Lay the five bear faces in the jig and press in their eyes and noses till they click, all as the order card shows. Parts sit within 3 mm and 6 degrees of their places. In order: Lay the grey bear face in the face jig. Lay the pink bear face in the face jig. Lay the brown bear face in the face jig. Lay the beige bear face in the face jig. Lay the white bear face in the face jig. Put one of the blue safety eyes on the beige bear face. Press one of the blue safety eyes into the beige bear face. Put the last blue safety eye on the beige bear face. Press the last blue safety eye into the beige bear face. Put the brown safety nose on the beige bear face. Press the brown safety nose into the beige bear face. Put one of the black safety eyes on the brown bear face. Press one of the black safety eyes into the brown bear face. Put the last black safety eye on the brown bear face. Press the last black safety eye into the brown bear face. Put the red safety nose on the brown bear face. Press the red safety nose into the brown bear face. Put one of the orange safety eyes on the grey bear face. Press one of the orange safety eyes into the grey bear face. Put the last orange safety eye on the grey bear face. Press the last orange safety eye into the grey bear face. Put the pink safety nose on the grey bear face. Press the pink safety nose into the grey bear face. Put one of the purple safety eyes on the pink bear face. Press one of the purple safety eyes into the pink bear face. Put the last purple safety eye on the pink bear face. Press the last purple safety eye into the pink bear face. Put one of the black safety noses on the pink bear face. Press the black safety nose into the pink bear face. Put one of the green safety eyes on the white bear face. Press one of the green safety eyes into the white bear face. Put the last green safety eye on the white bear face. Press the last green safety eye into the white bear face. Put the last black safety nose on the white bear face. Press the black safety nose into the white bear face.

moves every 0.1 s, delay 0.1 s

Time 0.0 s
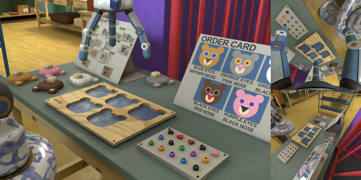C523 R489541413500600500407499537142t500418647i571541647m429541647e415485380

hold
R500497500
R500490500e500491500
R500482500e500482500
R500477500e500478500
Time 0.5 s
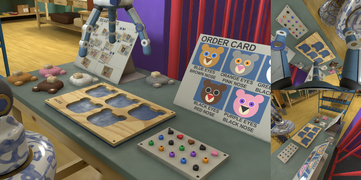C523 R489538413500600500407499537142t500418647i571541647m429541647e415483380

R500475500e500479500
R500477500e500479500
R500480500e500479500
R500485500e500479500
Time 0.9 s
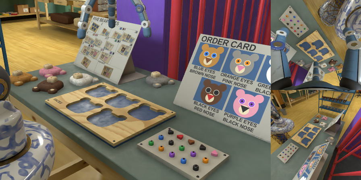C523 R489528413500600500407500537142t500418647i571541647m429541647e415474380

R500493500e500487500
hold
hold
hold
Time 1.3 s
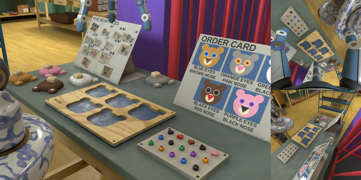C523 R489526413500600500407499537142t500418647i571541647m429541647e415468380

hold
R499503504500509500500t500503500i498499500m502499500
R497508510500518499500t500508500i493496500m507496500
R494516519500524499500t500512500i490494500m510494500
R491524528500527500500t500510500i491495500m509495500
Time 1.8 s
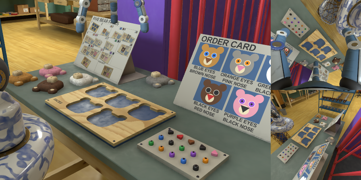C523 R488527415500600500413500549140t500422647i568539647m432539647e414468381

R488532537500531500500t500508500i491495500m509495500
R486537543500534500500t500506500i491495500m509495500
R484539546501536500500t500505500i491495500m509495500
R484540548501538500500t500506500i491495500m509495500
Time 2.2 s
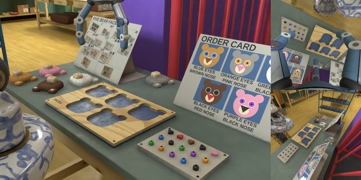C523 R483540430500600499443501582113t500434647i555532647m445532647e416468386

R484541548501539500500t500507500i491495500m509495500
R484541548502540499500t500508500i491494500m509494500
R484541547502540499500t500508500i490494500m510494500
R484540547502539500500t500508500i490494500m510494500
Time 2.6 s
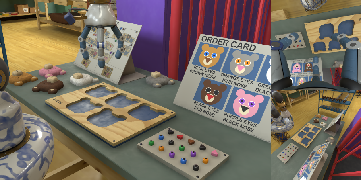C523 R476558450500600499498501600091t500443647i545526647m455526647e421467397

R485541548502538500500t500508500i496498500m504498500
R485540548502536500500t500508500i495497500m505497500
R484540547502534500500t500510500
R484540546501533499500t500503499i494496498m506496498
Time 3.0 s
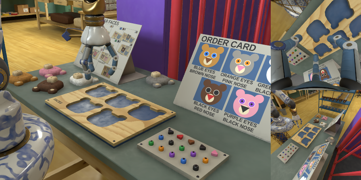C523 R469576470500600499552501585072t500453647i537521647m463521647e428470414

R486535541501529499500t500510498i485491496m515491496
R489528534502525500500t500502500i499499500m501499500
R493519523502518500500t500502500i504503501m496503501
R496511514501510500500
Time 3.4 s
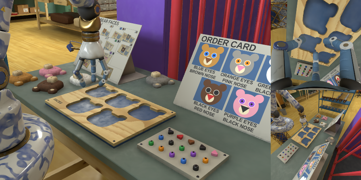C523 R462591487500600499584501555050t500462646i526515645m474515645e431477432

R498505507
R500502502501501500500
hold
R500499500
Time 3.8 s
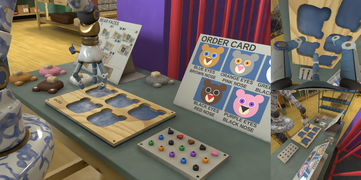C523 R461594490500600500589501547061t500461646i533519646m467519646e431479436

hold
B503503497
B509507492
B515512486
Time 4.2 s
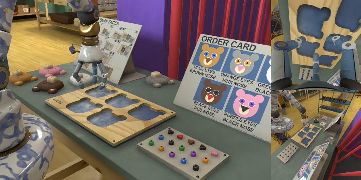C523 R461594491500600500589500546061t500461646i533519646m467519646e431479438

B521517481
B527522476
B532526471
B537529467
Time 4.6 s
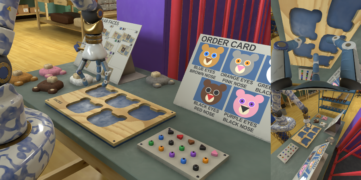C523 R464594500500600500591500541061t500461646i533519646m467519646e431479450

B540532464
B543534461
B545535459
B546535459
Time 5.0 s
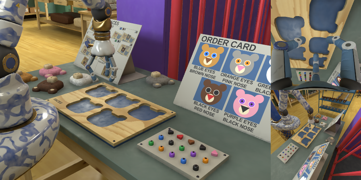C523 R471594515500600500595500530061t500461646i533519646m467519646e432479469

B546536459
B544535461
B542533462
B539530465
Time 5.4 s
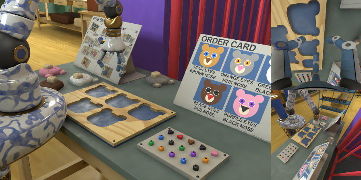C523 R480594529500600500598500520061t500461646i533519646m467519646e435479485

B535528469
B530524473
B524520478
B519515483
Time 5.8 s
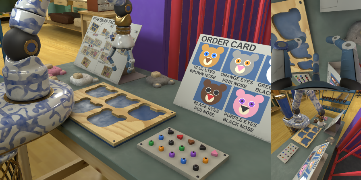C523 R488594541500600500599500511061t500461646i533519646m467519646e440479501

B512510489
B505505495
hold
hold
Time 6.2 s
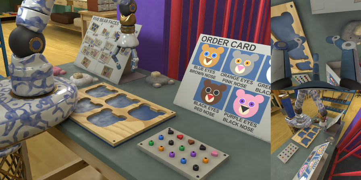C523 R492594545499600500600501507061t500461646i533519646m467519646e442479507

hold
R506500499
R514500497
R527501495
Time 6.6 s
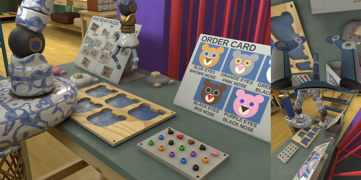C523 R493594544500600500600500507061t500461646i533519646m467519646e443479507

R538502494
R546503498500501500500
R551502504
R550501516500501499500
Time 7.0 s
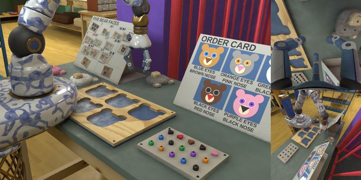C523 R508595543499600500600501506061t500461646i533519646m467519646e452485509

R545501527
R534501538500501499500
R522500545
R506500547501501499500
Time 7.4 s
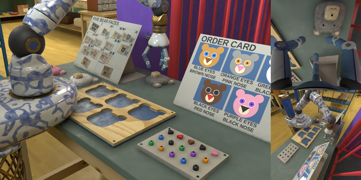C523 R527595554499600499600501505061t500461646i533519646m467519646e464498516

R493500543
R489500531
R492499519
R496499508
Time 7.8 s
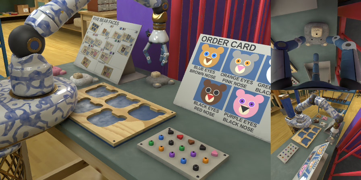C523 R526595572499600500600501504061t500461646i533519646m467519646e464508525

hold
R500500500
hold
Rt500502500i499499500m501499500
R500503500t500503500i496498500m504498500
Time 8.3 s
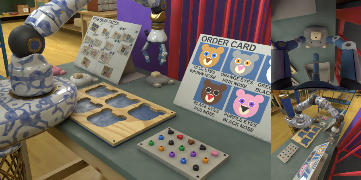C523 R525595573499600500600501504061t500461646i533519646m467519646e464507525

R500508500t500501500i499499500m501499500
R500517501t500503499i496498499m504497499
R500524501t500500501i501500500m499500500
R499528500t500499501
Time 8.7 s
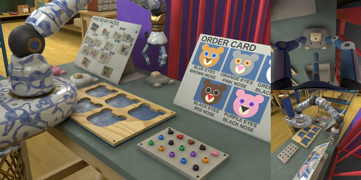C523 R525601573499600500600501504054t500464646i530517646m470517646e465510527

R499527500i502501501
R500520500
R500512500
R500505500
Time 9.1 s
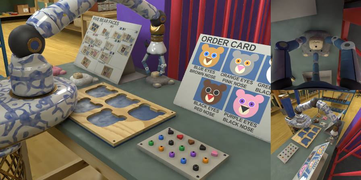C523 R525610573499600500600501504058t500463647i532518647m468518646e467514528

R500501500
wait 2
Rt500506500i495498500m504498501
hold
Rt500506500i495497500m504498500
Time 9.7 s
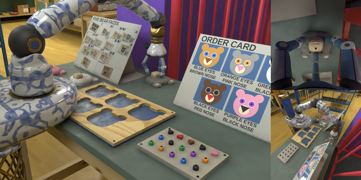C523 R525611573499600500600501504056t500464647i531518647m469518647e467514528

Rt500506500i495497500m505497500
Rt500506500i495497500m505497500
Rt500501500i498499500m505497500
Ri500499499m505497499
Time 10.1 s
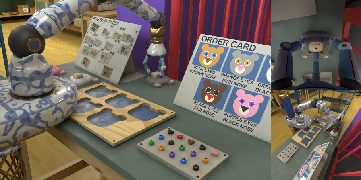C523 R525611573499600500600501504043t500471647i526516647m475515647e467514528

Rm505497499
Rt500506498i494496498m505497498
Rt500514495i484491494m512493494
Rt500517494i479489492m516491492
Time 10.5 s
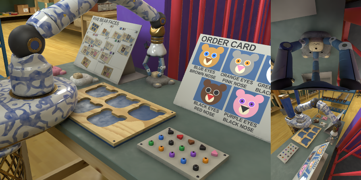C523 R525611573499600500600501504041t500471647i526515647m478512647e467514528

Ri481489492m516491492
Ri482488492
R500499500m517491492
R500495500i482487492
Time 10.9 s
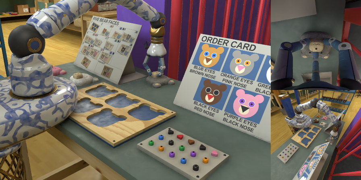C523 R525611573499600500600501504038t500473647i524516646m478512646e467514528

R500490500
R500481499
R501470497
R504464488
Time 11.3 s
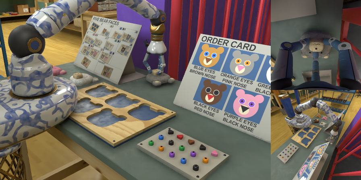C523 R525607573500600500600500504038t500473647i524516646m479512646e466512527

R509466474
R511476461
R509489453t500516493i480486490m519491490
R500497451t500514494i482487491m517492492
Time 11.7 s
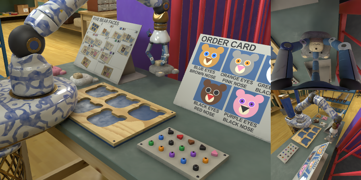C523 R528594563500600501600500504038t500473647i524516647m479512646e465503520

R487499451499498500500t500516493i480485490m519491491
R475499455499491500500t500518492i477484488m521489489
R467499459499480500500t500520491i475483486m523488487
R463499462499471501500
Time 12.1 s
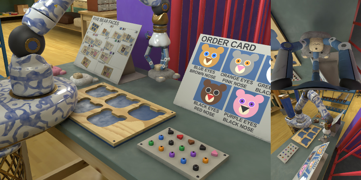C523 R524593543500600501599500510037t500474646i525515646m479512646e460491510

R461499463499464501500
R461500464499460501500i475483487m523489488
R461500465499457501500
R461500465499455501500
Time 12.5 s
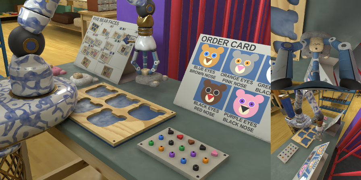C523 R506593524501600500578499563037t500474646i525515646m479512646e448478494

R461499465499455501500
R460501465499455501500
R461503465499457501500
R467510470499461501500
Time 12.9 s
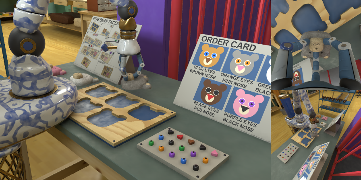C523 R490594509501600501522499597037t500474646i525515647m479512646e437471484

R476521479499466501500
R486525488499474501500
R494520495499485501500
R498511499500494501500
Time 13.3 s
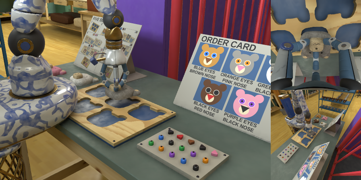C523 R481601501500600500480500598037t500474646i525515647m479512646e438471482

R500504500500498500500
Rt500514495i482487491m516493493
hold
Ri481486491
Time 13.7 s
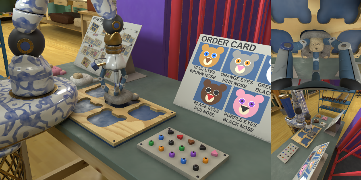C523 R481604501500600500475500597037t500474646i525515647m479512646e441472483

R501500499
R502502498500499501500
R503503497501498502500
R503503497501498502500
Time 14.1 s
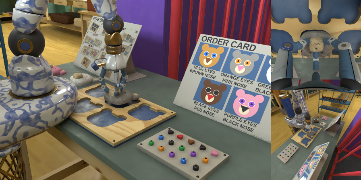C523 R481604500499600500474500596037t500473646i525515647m479512646e443473483

R502504498
R500505499
R500506500
R500506500
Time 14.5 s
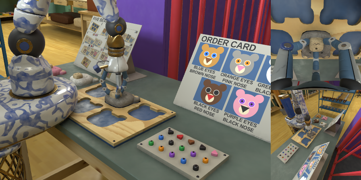C523 R482606499497600501473499596037t500473646i525515647m479512646e445474483

R500505500
R500505500
R500505500
R500505500
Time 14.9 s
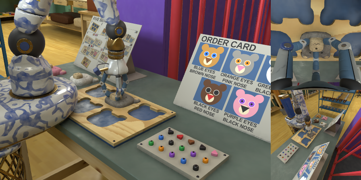C523 R482609499497600501473499596037t500473646i525515647m479512646e448475483

hold
R500499500t501516494i478486490m518491492
Rt501516494
Rt501516494i478486489
